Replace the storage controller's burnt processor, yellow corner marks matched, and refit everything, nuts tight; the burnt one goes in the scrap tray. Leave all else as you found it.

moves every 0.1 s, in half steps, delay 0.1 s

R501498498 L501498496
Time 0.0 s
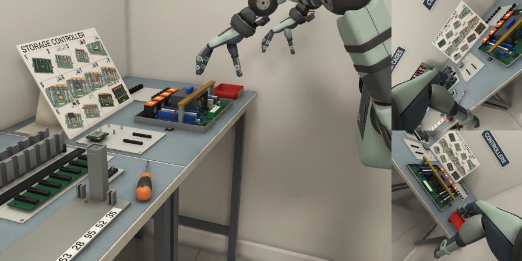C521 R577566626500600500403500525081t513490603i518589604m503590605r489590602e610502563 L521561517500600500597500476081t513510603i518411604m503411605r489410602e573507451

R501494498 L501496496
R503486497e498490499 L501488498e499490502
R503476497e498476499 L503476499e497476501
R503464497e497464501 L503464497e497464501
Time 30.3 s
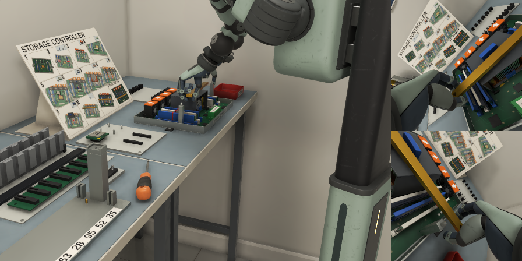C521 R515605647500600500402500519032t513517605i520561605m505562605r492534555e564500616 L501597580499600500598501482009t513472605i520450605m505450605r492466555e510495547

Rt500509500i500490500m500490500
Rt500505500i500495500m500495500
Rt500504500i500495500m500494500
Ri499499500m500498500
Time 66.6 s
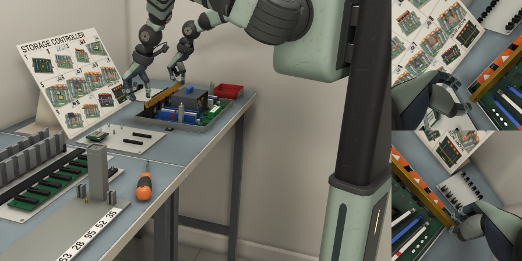C521 R491603651529595487411532532002t512530604i522545605m506545605r491537547e558523614 L462596581523597492592476469040t513487604i520434605m506434605r492466555e488498525

L510468495511504532500
L508478495509504522500
L505490498503502510500
hold
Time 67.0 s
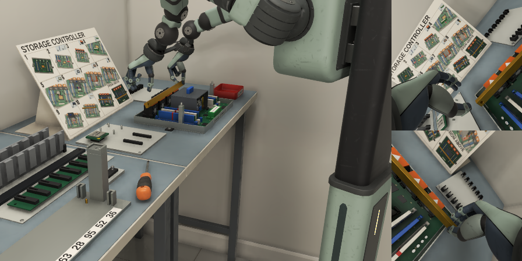C521 R491603651529595487411532532002t512530604i522545605m506545605r491537547e558523614 L463589580500600500594500465040t513487604i520434605m506434605r492466555e490492525

hold
hold
L505508504
Rt505523490i495489495 L507520511
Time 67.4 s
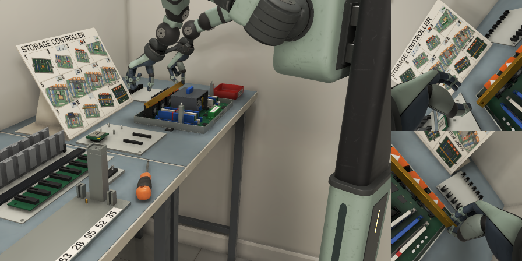C521 R491603650529595487411532532002t512530604i522545605m506545605r491537547e558523614 L463589580499600500594501465040t513487604i520434605m506434605r492466555e491492525

L508530518
L509538522
L506540517
Ri497487494 L501534509502500501500
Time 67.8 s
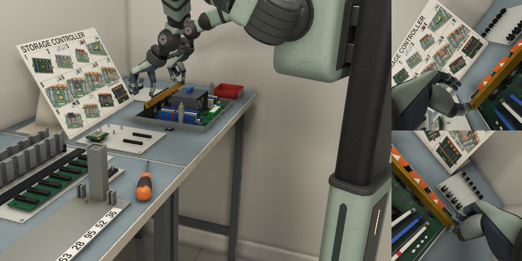C521 R491603651529595487411532532002t513530604i520545605m506545605r491537547e558523614 L464596584499600500594501465040t513487604i520434605m506434605r492466555e491497530

L496520505
L493508502
L494502500
L499500497
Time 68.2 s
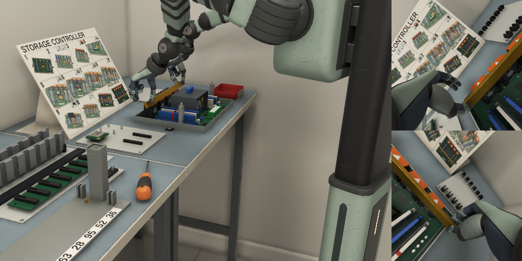C521 R491603651529595487411532532002t513530604i518545605m506545605r491537547e558523614 L464601586499600501594501465040t513487604i520434605m506434605r492466555e491501533

hold
hold
Rt503518493i499490496m499491495
Rt501506499i500497499m499497499
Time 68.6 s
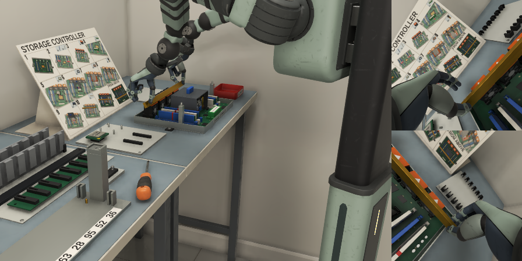C521 R491603651529595487411532532002t513530604i518545605m506545605r491537547e558523614 L463601586499600501594501465040t513487604i520434605m506434605r492466555e491502532

Rt500499500i500501500m500501500
hold
Rt500500499i499501500m500501500
Ri500501500m500501500
Rt500499500i499503500m500503500
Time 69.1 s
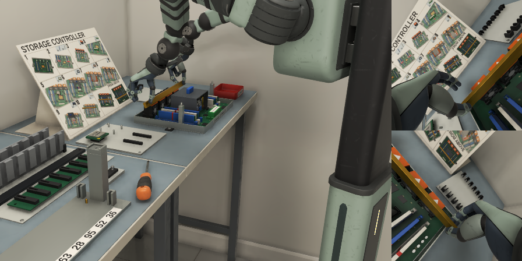C521 R491604650529595487411532532007t513527605i518546605m506546605r491537547e558523614 L463601586499600501594501465040t513487604i520434605m506434605r492466555e491502532

Rt500495500i500508500m500508500r500499502
Rt500490500i501511500m500511500r501498505
Rt500489500i501513500m500513500r501498505
Rt500489500i501513500m500513500r500498506
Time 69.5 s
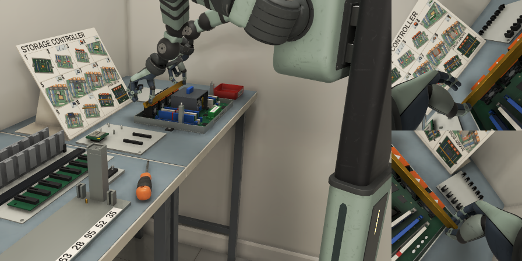C521 R491604650529595487411532532017t513523604i518553605m506553605r491535549e557523614 L463601586499600501594501465040t513487604i520434605m506434605r492466555e491502532

Ri501509500r500499504
Rt500497500
hold
hold
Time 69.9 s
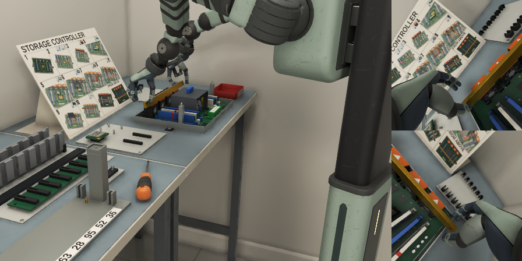C521 R491604650529595487411532532040t513513604i519565605m506565605r492534555e557523614 L463601586499600501594501465040t513487604i520434605m506434605r492466555e491502532

hold
hold
L500498500
R505498498502500501500 L497498501
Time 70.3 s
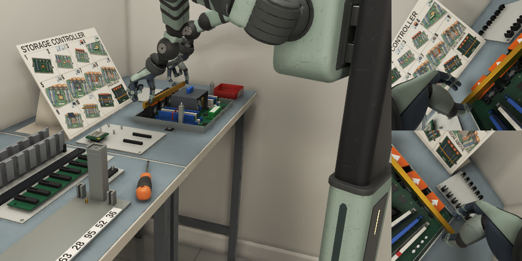C521 R491604650529595487411532532040t513513604i520566605m506566605r492534555e558523614 L463601586499600501594501465040t513487604i520434605m506434605r492466555e491502532

L496500500
R504496495 L496500499
R501494496502500505500 L496498500
R501490496503500510500 L496496500
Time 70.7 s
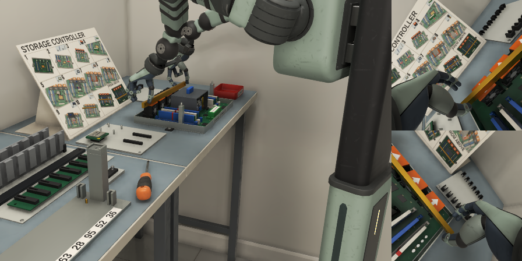C521 R491604651529595487411532533040t513513604i520566605m506566605r492534555e557522614 L462601587499600501594501465040t513487604i520434605m506434605r492466555e491502532

R501484496506500513500 L498496499
R503478497507500515500 L498494499
R504470495506500519500 L501486498
R506464496507502522500 L503478497
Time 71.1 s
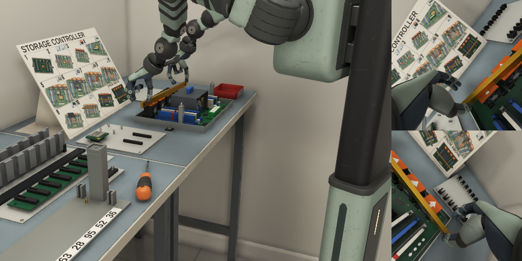C521 R491601651520598491408522534040t513513604i520566605m506566605r492534555e557514613 L461601587499600501594501465040t513487604i520434605m506434605r492466555e491502532

R508462496508502520500 L508468496
R508462495506500517500 L508460496
R508464496505500515500e504470489 L508460496
R508470496506500513500 L506464496
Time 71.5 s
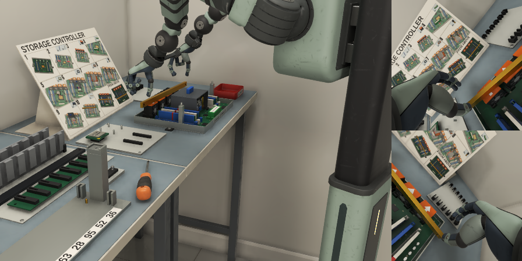C521 R491593650505600496406506535040t513513604i520566605m506566605r492534555e559502611 L462594587499600501594501465040t513487604i520434605m506434605r492466555e492497531

R506482496504500508500 L505478498
L503492499
hold
hold
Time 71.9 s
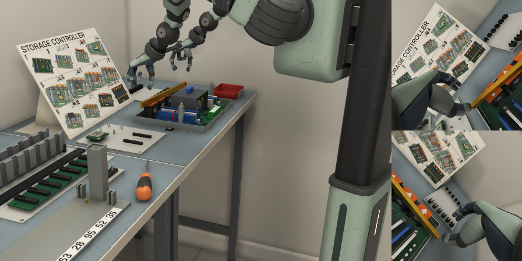C521 R492589650499600499406500535040t513513604i520566605m506566605r492534555e559498609 L463589586499600501594501465040t513487604i520434605m506434605r492466555e493494529

R502512488t500503500i500498500m500498500 L503512499t500498500i500502500m500502500
R502526477499500502500t500506500i500495500m500495500 L506526496t500495500i500505500m500505500
R503540480 L506540496
R505548491t500501500i500499500m499500500 L505548498t500495500i500505500m500504500
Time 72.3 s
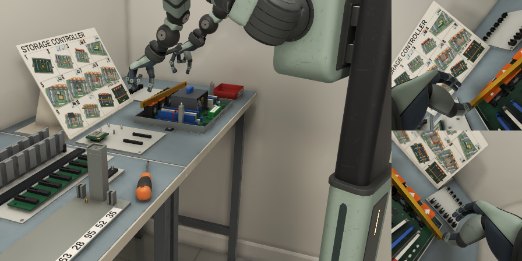C521 R492592648499600499406500535036t513515604i520564605m506564605r492534555e559499608 L463592586499600501594501465037t513486604i520436605m506436605r492466555e492496530

R505548498t500507499i500497500m500497500 L503546499t500492499m500503499
R502538501502500501500t500501500i500499500m500499500 L503538499t499500500i500501500m500501500
R503522499t500505499i500497499m500497499 L503524499t500497500i500502500m500502500
R501510498t500498500i500499500m500499500 L501510496t500502500i500500501m500500501
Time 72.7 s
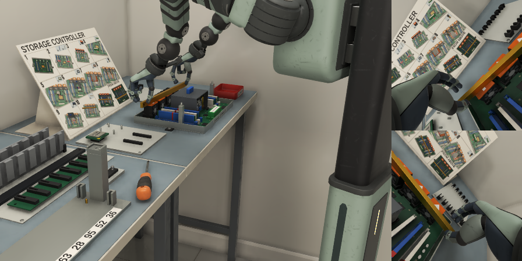C521 R492602647499600499406499535027t513521604i520560605m505561605r492534555e557506610 L463602586499600501594501465026t513479604i520440605m505440605r492466555e491502533

R494502500 L499500497t500501500i500500501
R489498502 L498500499i500499500
R488498504 L497500501
R487498506
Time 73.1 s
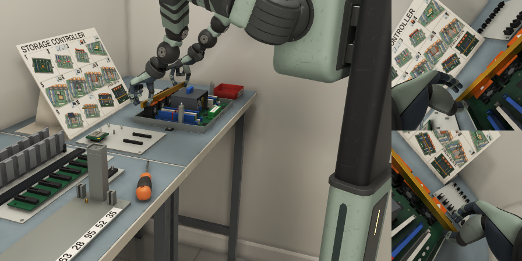C521 R491604647498600499406499535028t513519604i520559605m505560605r492534555e557508610 L463604586499600501594501465028t512481604i520440606m506440606r492466555e491504533

R487498506
R490498503 L501498498
R493498502
R493498502
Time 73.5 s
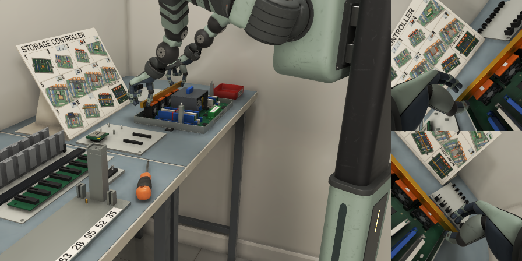C521 R488604649499600499406499535028t513519604i520559605m505560605r492534555e556511611 L462604587499600501594501465029t512481604i520440605m506440606r492466555e491504533

R496498500 L501498498
hold
L501496498
R503496497 L503494499
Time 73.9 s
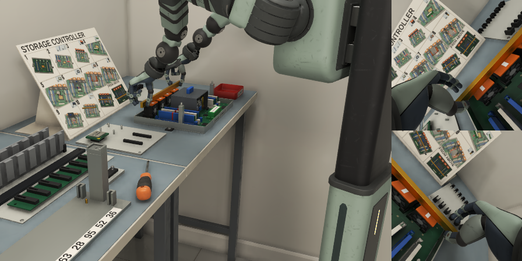C521 R486604649498600499406499535028t513519604i520559605m505560605r492534555e556512611 L462604586499600501594501465029t512481604i520440605m506440606r492466555e491504533

R503494497
hold
hold
hold
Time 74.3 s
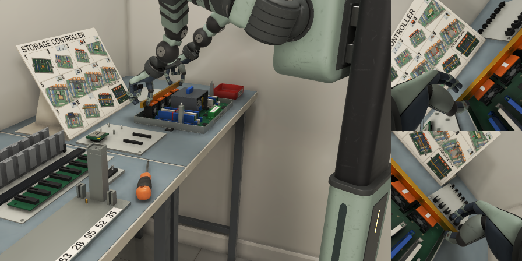C521 R486603649498600499406499535028t513519604i520559605m505560605r492534555e556512611 L462603586499600501594501465029t512481604i520440605m506440606r492466555e491503533

R505484498 L506484496
R510468495 L510464495
R509442493 L512438490
R510426485 L516422480e503448469
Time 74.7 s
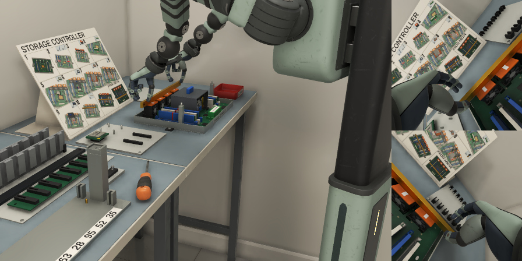C521 R487599649499600499406499535028t513519604i520559605m505560605r492534555e557508610 L463598586499600501594501465029t512481604i520440605m506440606r492466555e492500532

R517436455 L532432454e500448460
R524460424e505436459 L551452432e501450458
R528480408e508444462 L559470422e503458463
R529494404e514454475 L555480427e503468469
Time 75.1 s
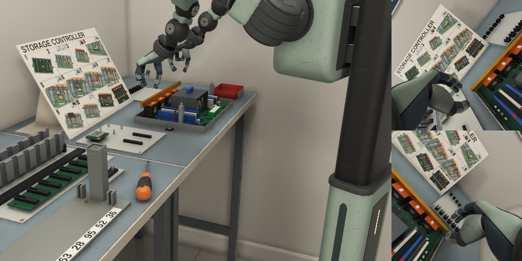C521 R492588638498600499406499535028t513519604i520559605m505560605r492534555e558493603 L472585575499600501594502465029t512481604i520440605m506440606r492466555e492488524

R529500404e516462485 L542486445498500499500e503480480
R531500405e516466487 L530490466
R529500411498500499500e512474485 L515496482
R525502422e506484489
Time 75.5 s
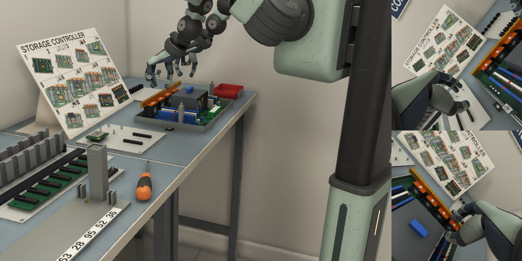C521 R499588617499600500406499535028t513519604i520559605m505560605r492534555e562483598 L480583565499600501593501465029t512481604i520440605m506440606r492466555e493482518

R518512447e501502503
R510522474e494514511
R505516491
hold
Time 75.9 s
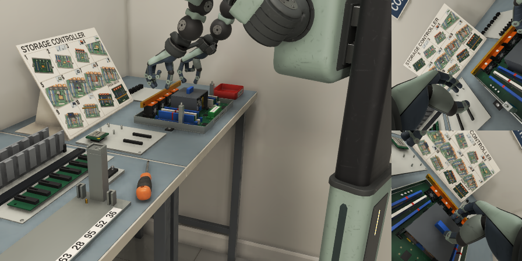C521 R502591607499600499406500535028t513519604i520559605m505560605r492534555e562482597 L480583564499600501594501465029t512481604i520440605m506440606r492466555e493482518

R503500499
hold
hold
hold
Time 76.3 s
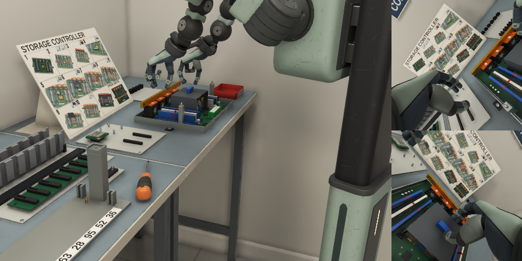C521 R502591607499600499406500535028t513519604i520559605m505560605r492534555e562482597 L480583564499600501594501465029t512481604i520440605m506440606r492466555e493482518

L504498501
R501498503
hold
hold
hold
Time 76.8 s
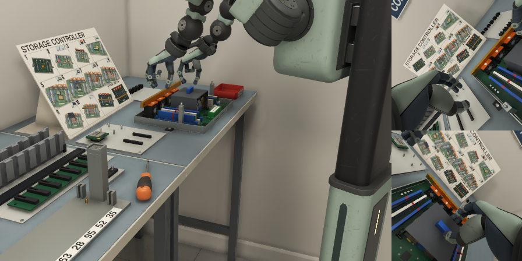C521 R501591608499600499406500535028t513519604i520559605m505560605r492534555e562482597 L480583565499600500594501465029t512481604i520440605m506440606r492466555e494482518

R501512496502500501500
R502526494503500499500
R502532494503500499500e487530512
R501530496503500499500e492530522
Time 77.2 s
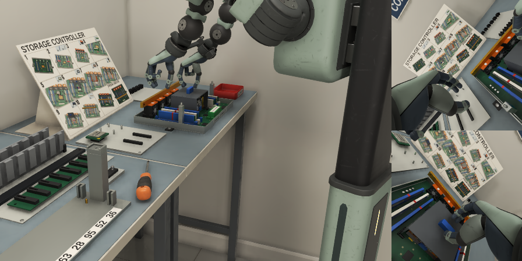C521 R501595607500600500406500535028t513519604i520559605m505560605r492534555e560484597 L480583564499600501594501465029t512481604i520440605m506440606r492466555e494482518

R503518499e496520518
Re499508508
hold
hold
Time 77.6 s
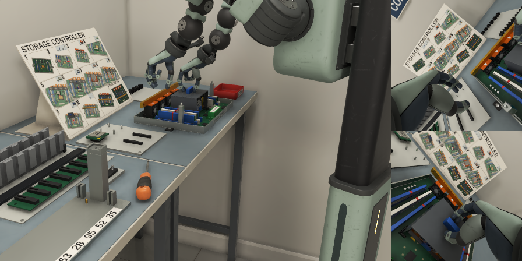C521 R501598607500600501406500535028t513519604i520559605m505560605r492534555e560488600 L480583565499600501594501465029t512481604i520440605m506440606r492466555e494482518

Rt500501500i500498500m500498500
Rt500504500i500495500m500495500
hold
Rt500504500i500495500m500495500
Rt500503500i500495500m500495500
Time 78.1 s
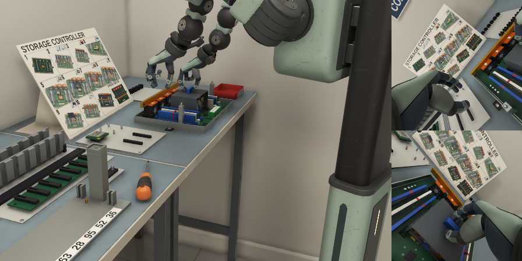C521 R501598607500600501406500535021t513522604i520555605m505555605r492534555e560488600 L480583565499600501594501465029t512481604i520440605m506440606r492466555e494482518

Rt500503500i500495500m500495500
Rt500503500i500495500m500495500
Rt500503500i500495500m500495500
Rt499504500i500495500m500495500
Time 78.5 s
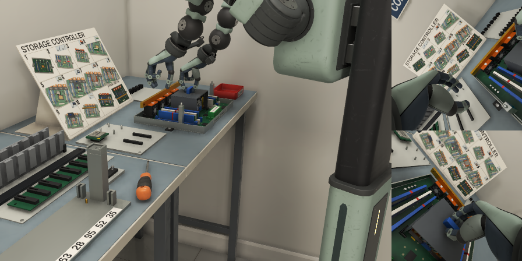C521 R501598607500600501406500535012t513525604i520549606m505550605r492534555e560488600 L480583565499600501594501465029t512481604i520440605m506440606r492466555e494482518

Rt499499500i500494500m500495500
R503500499t500501500i500498500m500499500
Rt501508498i499496498m500497498
Rt502516496i498495497m499495497r500500498
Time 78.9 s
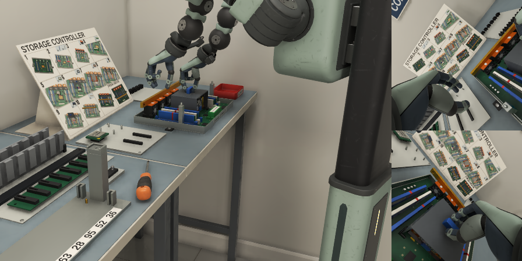C521 R501598607500600501406500535010t513524605i520546606m506547606r492534555e560488600 L480583565499600501594501465029t512481604i520440605m506440606r492466555e494482518

Rt502518494i498492496m499493496
Rr500500497
R503492499t502517494i498490496m500491496
R503486499r500500498
